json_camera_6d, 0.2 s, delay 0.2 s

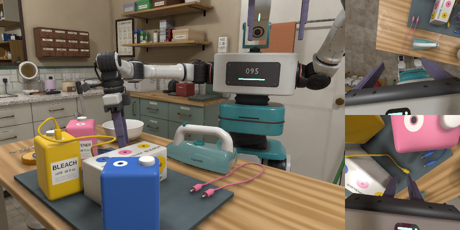R -160 89 830, 13 96 24, 0 -24 97, 32. L 305 -234 756, -1 98 21, -93 -8 35, 128. Base. Camera 1224, 1 -98 -21
{"right": {"position": [-0.160, 0.089, 0.830], "rotation": [-0.992, 0.126, 0.027, -0.004, -0.240, 0.971], "gripper": 0.032}, "left": {"position": [0.305, -0.234, 0.756], "rotation": [-0.356, 0.193, -0.914, -0.934, -0.082, 0.346], "gripper": 0.128}, "base": [0.000, 0.000, 0.000]}

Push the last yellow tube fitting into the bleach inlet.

{"right": {"position": [-0.158, 0.086, 0.835], "rotation": [-0.889, 0.235, -0.394, -0.442, -0.209, 0.873], "gripper": 0.032}, "left": {"position": [0.304, -0.234, 0.756], "rotation": [-0.356, 0.193, -0.914, -0.934, -0.082, 0.347], "gripper": 0.128}, "base": [0.000, 0.000, 0.000]}
